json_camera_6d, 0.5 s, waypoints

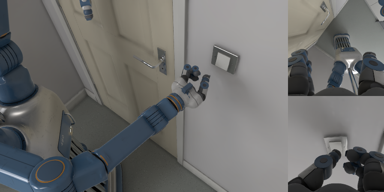R 192 -53 834, 76 -57 30, -65 -68 35, 5, tips 0 0 114, 15 27 95, -15 27 96. L -157 -284 755, 11 57 81, 7 81 -58, 115, tips 0 72 116, 15 -71 117, -15 -71 117. Camera 1838, -11 -57 -81
{"right": {"position": [0.192, -0.053, 0.834], "rotation": [-0.001, 0.462, 0.887, -0.646, -0.677, 0.352], "gripper": 0.005, "thumb": [0.000, 0.000, 0.114], "index": [0.015, 0.027, 0.095], "middle": [-0.015, 0.027, 0.096]}, "left": {"position": [-0.157, -0.284, 0.755], "rotation": [0.991, -0.121, -0.054, 0.068, 0.811, -0.581], "gripper": 0.115, "thumb": [0.000, 0.072, 0.116], "index": [0.015, -0.071, 0.117], "middle": [-0.015, -0.071, 0.117]}}

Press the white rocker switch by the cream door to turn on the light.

{"right": {"position": [0.220, -0.073, 0.840], "rotation": [-0.002, 0.463, 0.887, -0.646, -0.677, 0.352], "gripper": 0.006, "thumb": [0.000, 0.000, 0.114], "index": [0.015, 0.027, 0.095], "middle": [-0.015, 0.027, 0.096]}, "left": {"position": [-0.157, -0.283, 0.755], "rotation": [0.991, -0.121, -0.054, 0.068, 0.811, -0.581], "gripper": 0.115, "thumb": [0.000, 0.072, 0.116], "index": [0.015, -0.071, 0.117], "middle": [-0.015, -0.071, 0.117]}}
